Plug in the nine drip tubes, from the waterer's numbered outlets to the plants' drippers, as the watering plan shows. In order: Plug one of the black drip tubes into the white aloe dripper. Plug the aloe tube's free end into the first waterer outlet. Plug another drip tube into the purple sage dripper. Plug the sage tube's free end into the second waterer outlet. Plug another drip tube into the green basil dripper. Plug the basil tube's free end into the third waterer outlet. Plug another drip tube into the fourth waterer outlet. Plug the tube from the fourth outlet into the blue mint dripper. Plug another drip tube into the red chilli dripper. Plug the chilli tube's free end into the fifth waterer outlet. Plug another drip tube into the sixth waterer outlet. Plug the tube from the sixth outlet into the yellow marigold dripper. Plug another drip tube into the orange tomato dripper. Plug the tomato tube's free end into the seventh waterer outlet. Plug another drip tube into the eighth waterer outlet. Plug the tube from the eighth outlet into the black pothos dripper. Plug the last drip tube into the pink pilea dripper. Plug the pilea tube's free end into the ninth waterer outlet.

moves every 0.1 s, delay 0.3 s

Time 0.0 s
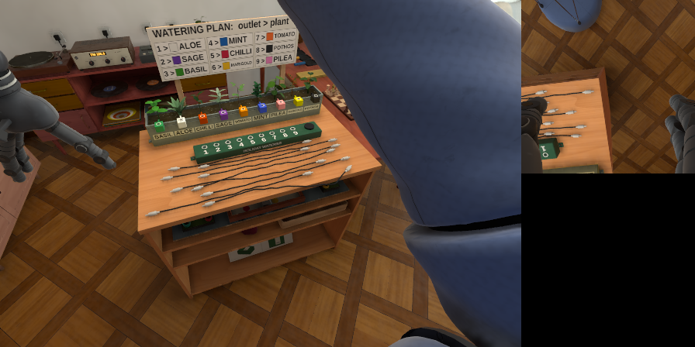C546 R391592343499600499401499485152t500408677i515590678m485590678e499485350

R500499499
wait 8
Rt500501500i500499500m500499500
R501497499t500509500i500491500m500491500e500496498
R501496499t500512500i500488500m500488500e500492495
Rt500511499i500489499m500489499
Rt500508499i500490499m500490499
Rt500507500i500489500m500489500
Rt500506500i500488500m500488500
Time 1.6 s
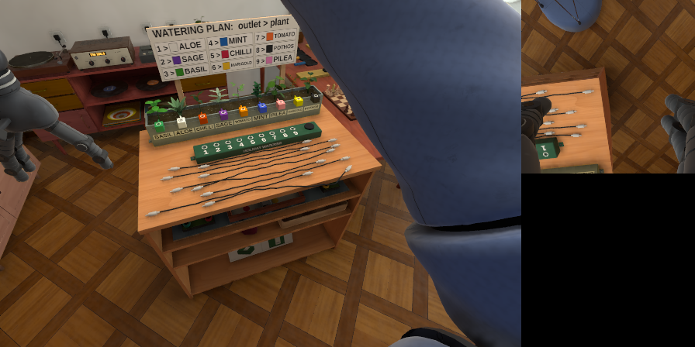C546 R391591343499600499401499485143t500416677i515582679m485582679e499483349

Rt500506500i500488500m500488500
Rt500507500i500488500m500488500
R500498498t500508500i500488500m500488500
R500497497t500508500i500488500m500488500
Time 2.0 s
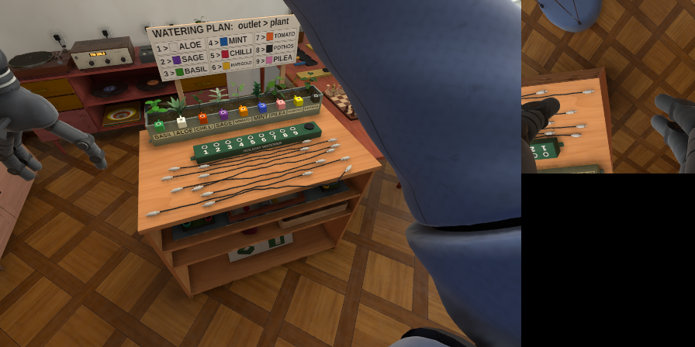C546 R391591343499600499401499485120t500426677i515568678m485568678e499482349

Rt500509500i500488499m500488499
Rt500509500i500488493m500488493
Rt500510500i500488488m500488488
Rt500510500i500487484m500487484
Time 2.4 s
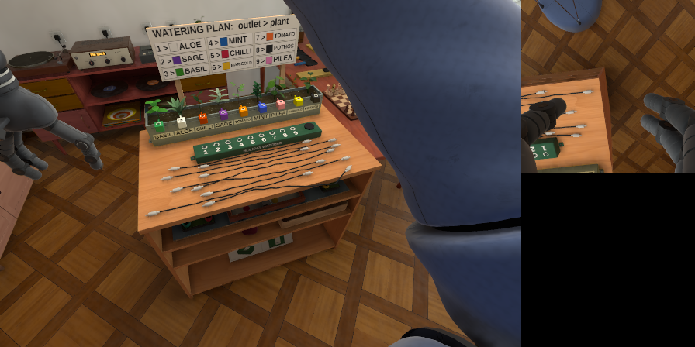C546 R391591343499600499401499485097t500435677i515554678m485554678e499482348

R501499499t500510499i500489489m500489489
Rt500512491i500490493m500490493
Rt500512486i500491498m500491498
R500498499t500512484i500494499m500494499
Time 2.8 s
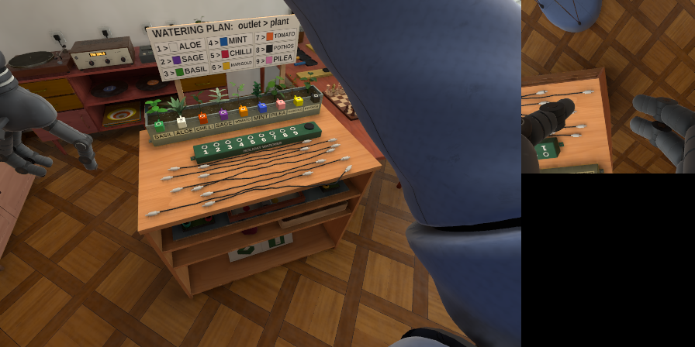C546 R391590343499600499401499485069t500446677i515537666m485537666e499482348

R500495499t500511489i500495500m500495500e499497500
R500490499t500508495i500495500m500495500e500492500
R500485499t500507499e500487501
R501480498t500505500e500483501
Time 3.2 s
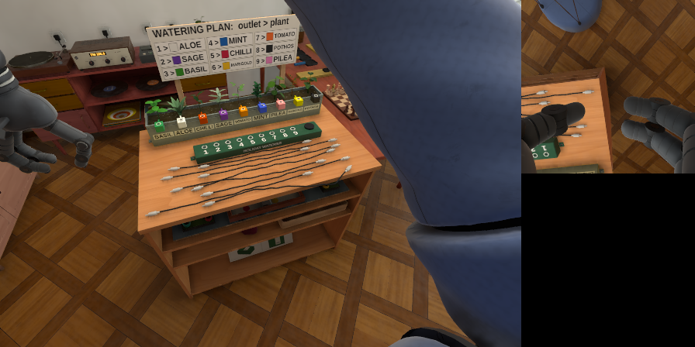C546 R391590343499600499401499485042t500462664i515526660m485526660e499482348

R501476498t500506500e500480501
R500473499t500503500e500478500
R500474499t500505499i500497499m500497499e500478500
R500477499t500500499i500499500m500499500e500480501
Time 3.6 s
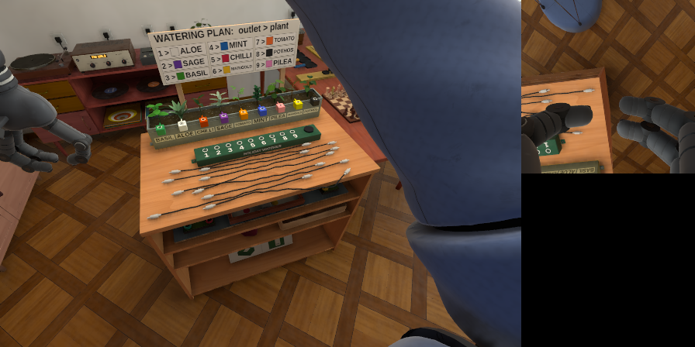C546 R391590343499600499401499485028t500472659i515522660m485522660e499482348

R501479499t500503499i500498499m500498499e499481501
R501478499t500501501i500502501m500502501e499481501
R500477499t500501501e500480501
R500477498e500480501
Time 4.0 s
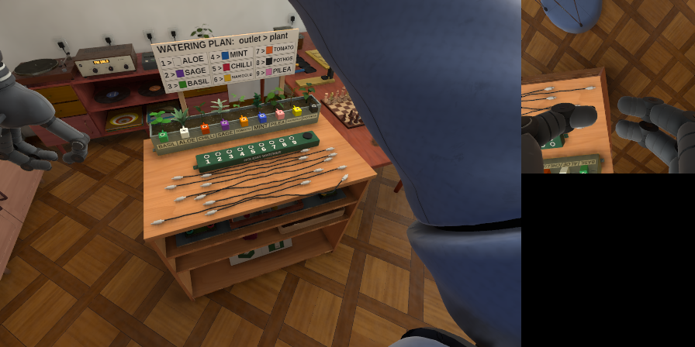C546 R391589343499600499401499485021t500476658i515520660m485520660e499481348

R500479498i500501500m500501500e499481501
R501478499e499481501
R501477499e500480501
R500477499e500479501
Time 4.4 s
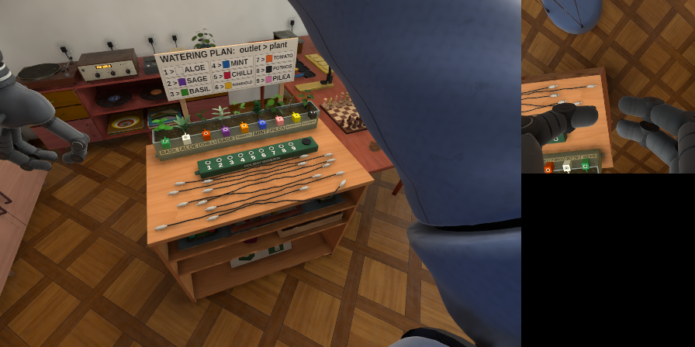C546 R391589343499600499401499485022t500477659i515521660m485521660e499481348

R500478499e499480501
R500478499e499481501
R500477498e500480501
R501477498e500480501
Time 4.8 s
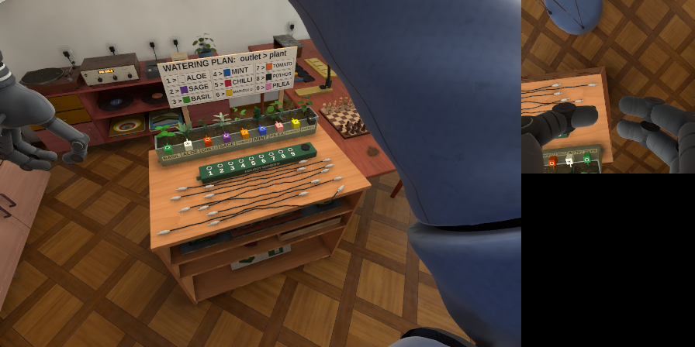C546 R391589343499600499401499485022t500477659i515522660m485522660e499481348

R501477499e500480501
R500479499e499481501
R500479499e499480501
R500481498e499481502
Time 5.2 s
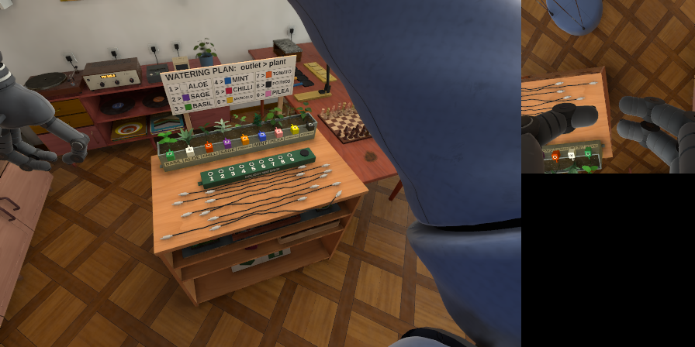C546 R391589343499600499401499485022t500477659i515522660m485522660e499481348

R501484498e499485502
R501490499e499492502
hold
R500498499
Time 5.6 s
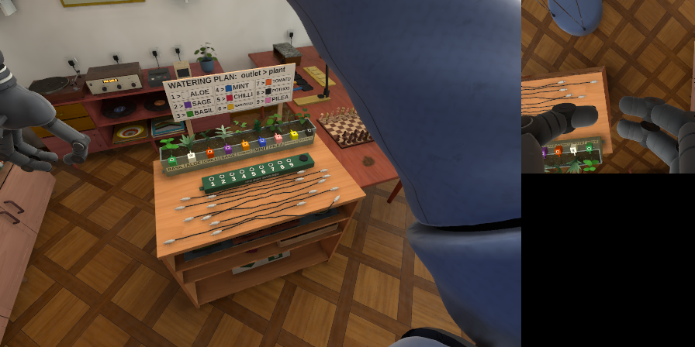C546 R391590343499600499401499485022t500477659i515522660m485522660e499482348

hold
hold
hold
B501501500
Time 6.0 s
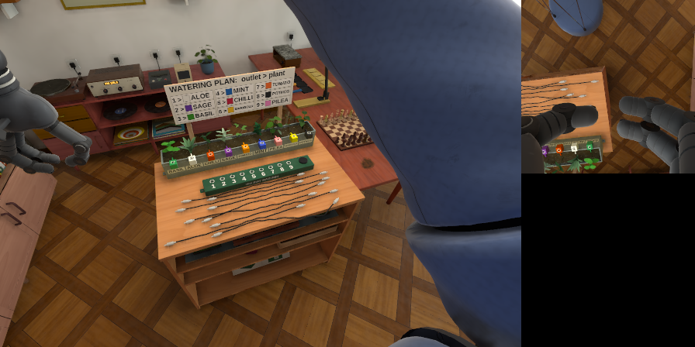C546 R391591343499600499401499485022t500477659i515522660m485522660e499482348

B508506500
B518514501
B528522502
B533527502
B532526501
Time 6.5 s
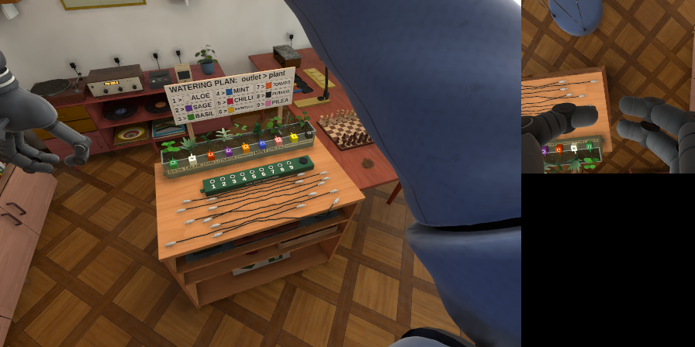C546 R390590343499600500401499485022t500477659i515522660m485522660e498482349

B525521501
B515512501
hold
hold
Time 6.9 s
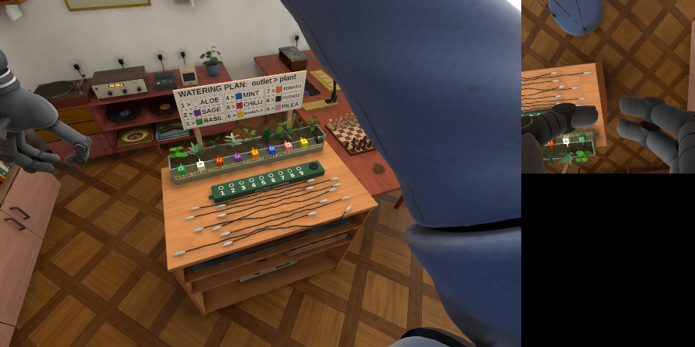C547 R390592343499600499401499485022t500477659i515522660m485522660e499483348

hold
hold
hold
hold
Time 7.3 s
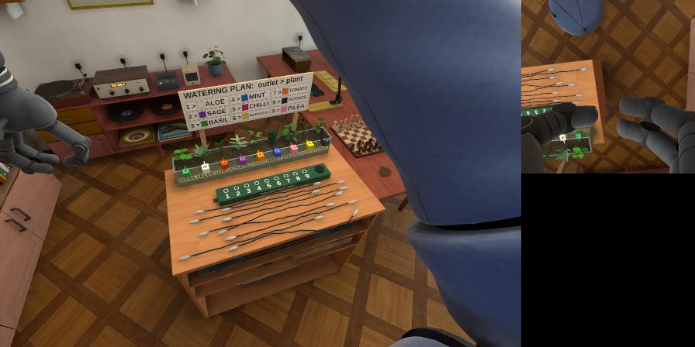C547 R392590341499600500401499485023t500477659i515522660m485522660e501481348

hold
hold
hold
hold
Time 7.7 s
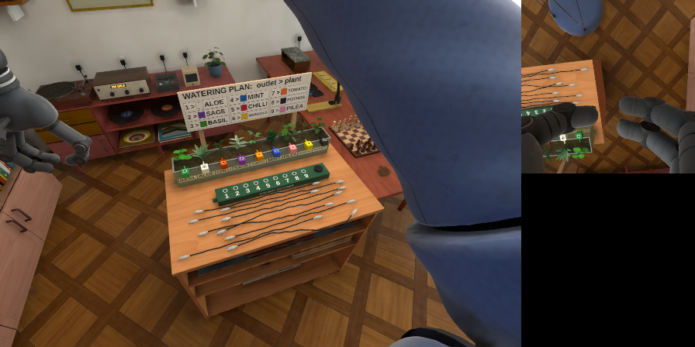C546 R391591343499600499401499485023t500477659i515522660m485522660e499482348

hold
R500500501
R501500502
R503500504500501500500
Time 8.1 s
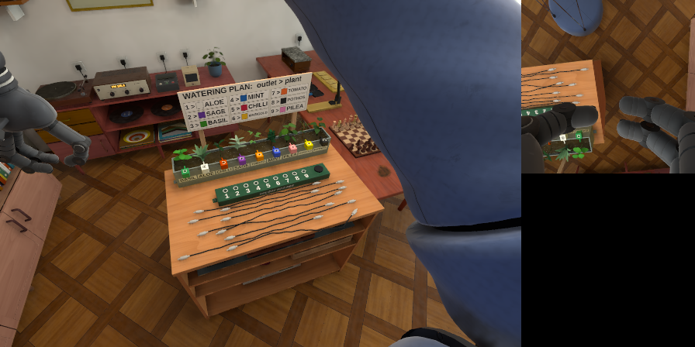C546 R391590342499600499401499485023t500477659i515522660m485522660e499482348

R504501507500502501500
R506502510499502501500
R508502513499502501500
R509503516499503501500
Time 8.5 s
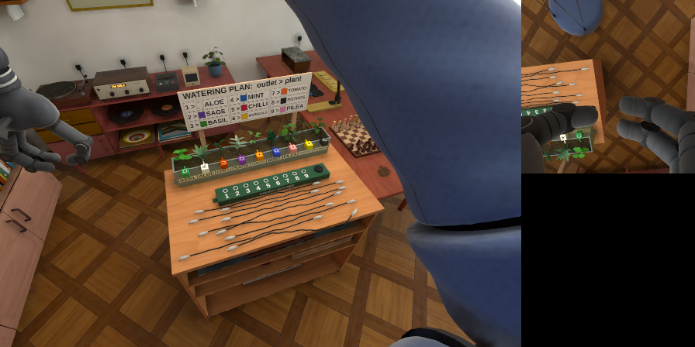C546 R391591344499600499401499486023t500477659i515522660m485522660e500482349

R510505519499504501500
R512507522499504502500
R514508524499504502500
R517510526499505501500
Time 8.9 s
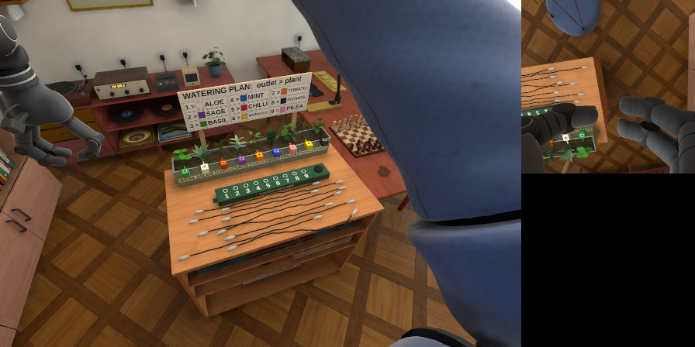C546 R394592350498600498401498489023t500477659i515522660m485522660e504485352

R519511528499505501500
R520513530499506502500
R523516532498506502500
R526518534498507501500
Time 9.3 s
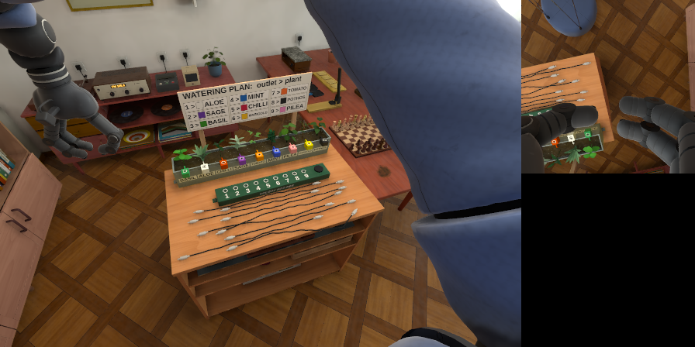C546 R400596360495600496400495496023t500477659i515522660m485522660e511489358

R529521534499507501500
R532523535499507501500
R535527535498508501500
R537529535498509500500
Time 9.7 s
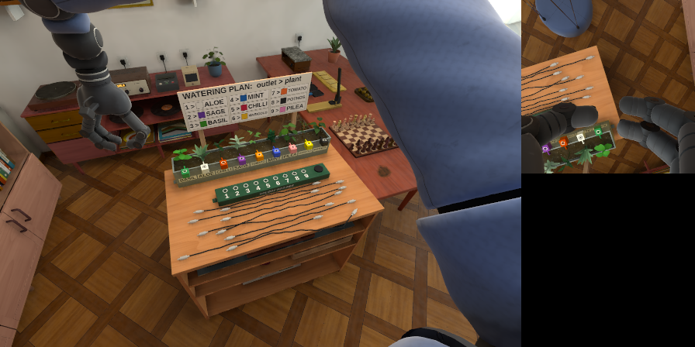C546 R409603375493600494400493505023t500477659i515522660m485522660e522496365

R541533534498509500500
R544535533498509500500
R548538532498509500500
R551541530498509499500
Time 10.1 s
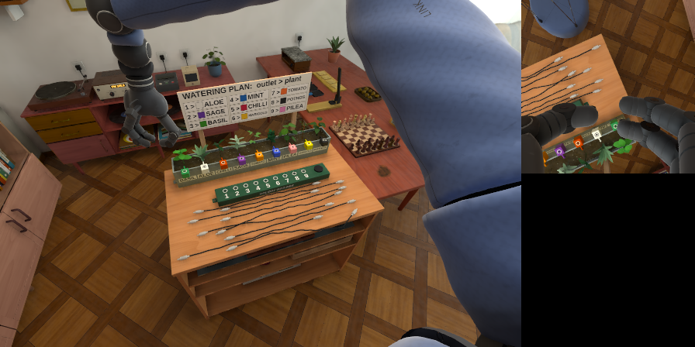C547 R424615390491599492402492517023t500477659i515522660m485522660e536506372

R555545528498509498500
R557546525498510498500
R560549521497510498500
R563550518497510498500
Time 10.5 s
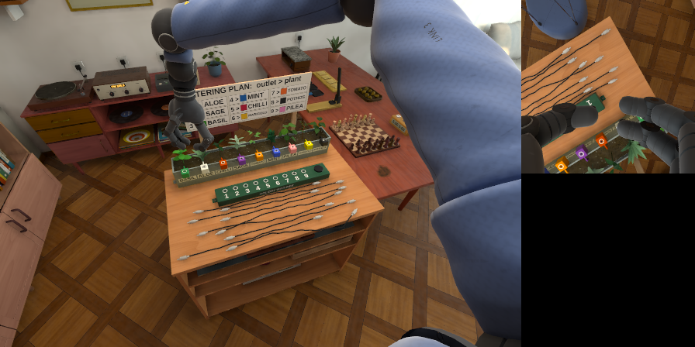C547 R444632405490599489405493530023t500477659i515522660m485522660e553519378

R563548514498509498500
R560543511500507498500
R554537509501505499500
R550531507502504500500e542526494
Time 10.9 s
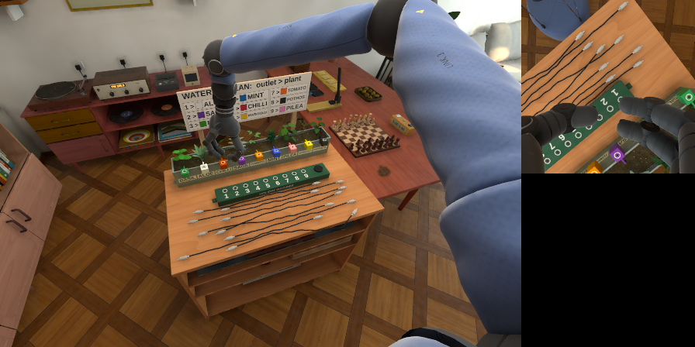C547 R470653415490599486410497544023t500477659i515522660m485522660e571533380

R549529505502503501500e541526491
R550529503502503501500
R550529501503503500500e541525488
R550526500503503499500e539523486
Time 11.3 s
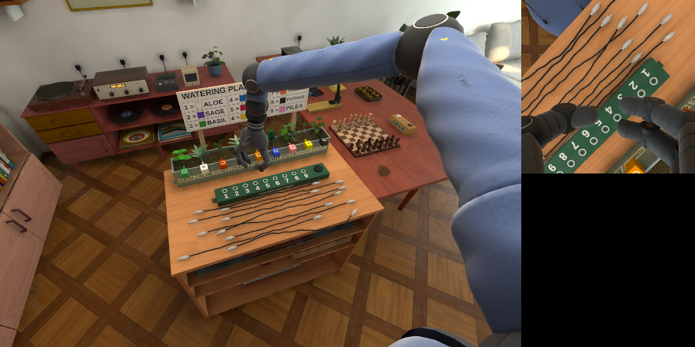C547 R494670420490599487414498552023t500477659i515522660m485522660e589545378

R550527498502503499500e538523484
R550526497502503500500
R551526494502503499500
R550524493503503498500
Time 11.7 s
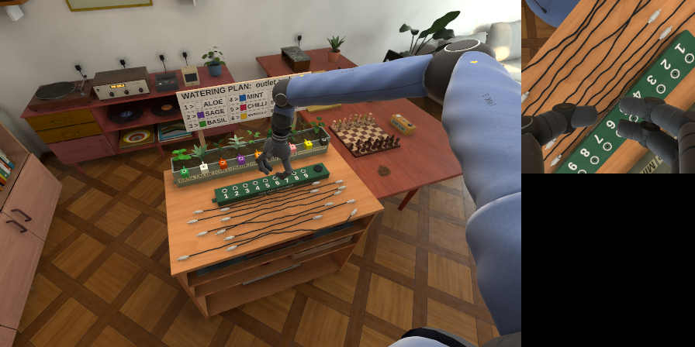C547 R516683422489599491417496555023t500477659i515522660m485522660e607554373

R549523491503503498500
R548522490502503499500e534518479
R547521488502503498500e531519479
R546519488502503498500
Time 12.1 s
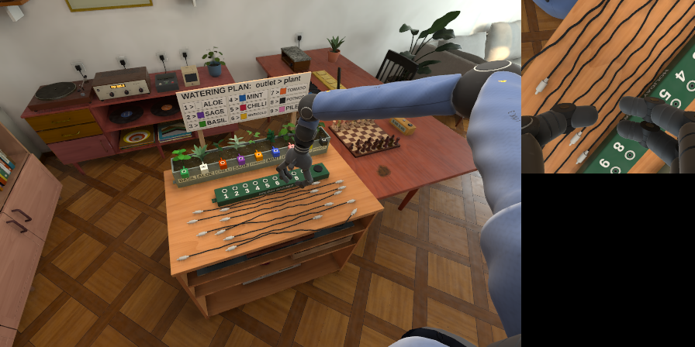C547 R537695420490599494419495559023t500477659i515522660m485522660e623561365

R544517487502503498500
R543517486502503497500
R540515486501502497500
R538513486501502498500
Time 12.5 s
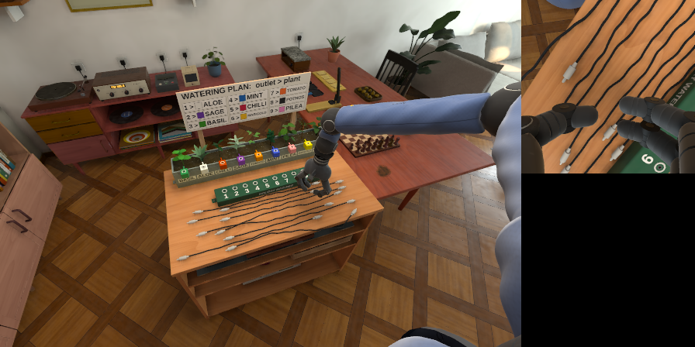C547 R558704416492600497422495562023t500477659i515522660m485522660e637567356

R536512486501502498500
R534511486501502497500e520511480
R531509487501502497500e517510482
R529509487501502498500e515507484
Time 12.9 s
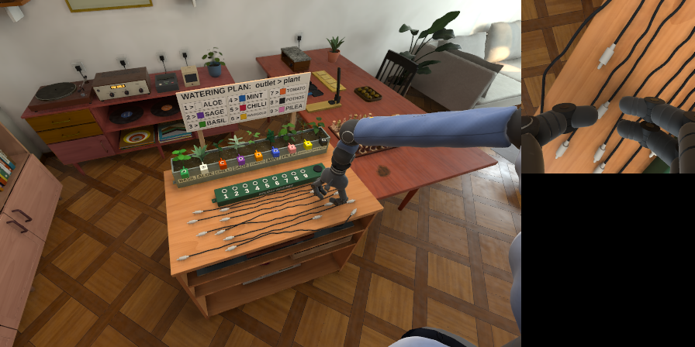C547 R576712411495600499424497565023t500477659i515522660m485522660e647570347

R526507488501502498500
R523506489501501498500
R520504490501501498500
R517503490501501498500
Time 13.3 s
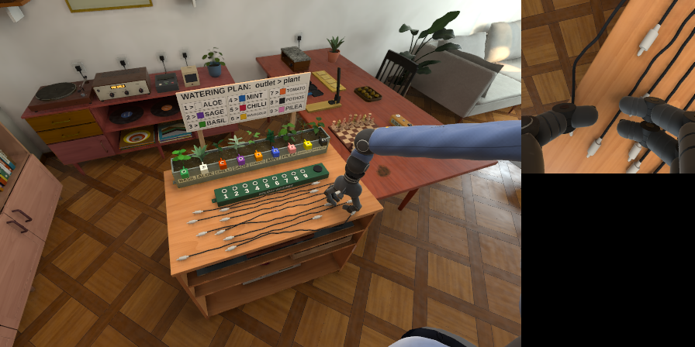C546 R590717406498600501426498567023t500477659i515522660m485522660e655572340

R514502491
R511502493
R508501495500501499500
R505500497
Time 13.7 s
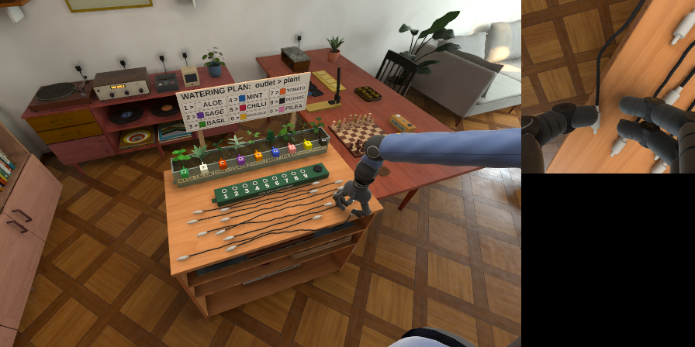C546 R599719402501600502427499569023t500477659i515522660m485522660e660573334

R502499498
hold
hold
hold
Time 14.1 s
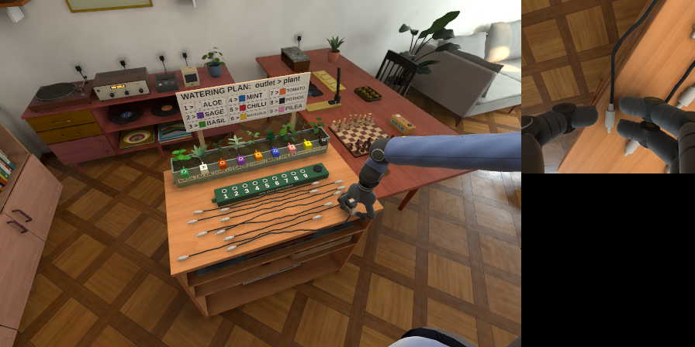C546 R603721401502600502428500569023t500477659i515522660m485522660e662573332

hold
R499498499
R498497500
hold
R498498499
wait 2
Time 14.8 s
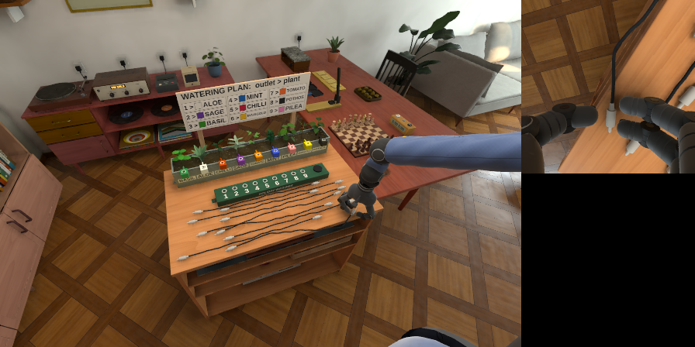C546 R603720401502600502428500569023t500477659i515522660m485522660e662573332

R498502501
R496507503
R496512503
R497515501t500505500i500496500m500496500
R499512499i500495500m500495500
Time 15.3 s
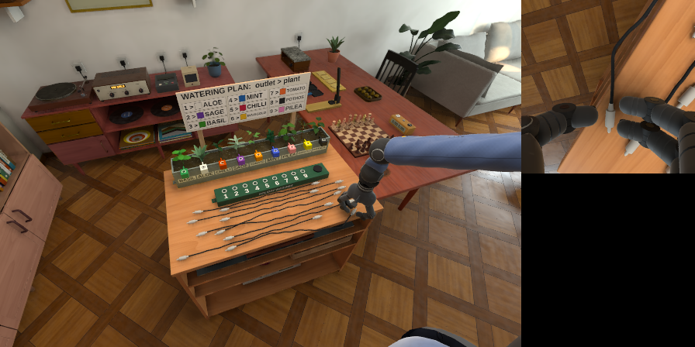C546 R603721401502600502428500569023t500477659i515522660m485522660e661573333

R500506498t500505500i500495500m500495500
R500502498t500503500i500495500m500495500
R499500499t500503500i500495500m500495500
Rt500503500i500495500m500495500
